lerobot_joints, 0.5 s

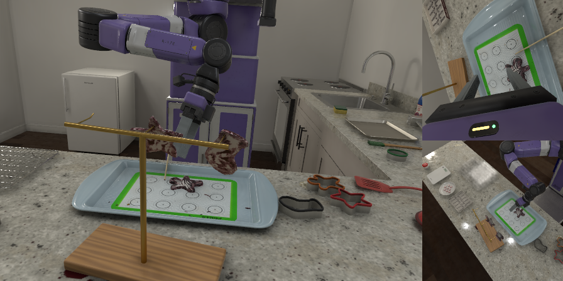R joints 49 89 -101 135 59 -99 5, 741 -9 113, 37 -29 -88, -91 9 -41, 74. Torso joints 493. Camera 1455 114 398, -94 -6 -33, -8 99 6
{"j1.pos": 49.2, "j2.pos": 89.4, "j3.pos": -100.7, "j4.pos": 135.3, "j5.pos": 59.1, "j6.pos": -99.2, "j7.pos": 4.9, "grip.pos": 67, "t1.pos": 493.0}

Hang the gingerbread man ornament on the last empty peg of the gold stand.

{"j1.pos": 38.9, "j2.pos": 95.4, "j3.pos": -112.9, "j4.pos": 133.9, "j5.pos": 64.8, "j6.pos": -98.2, "j7.pos": -17.3, "grip.pos": 67, "t1.pos": 492.2}
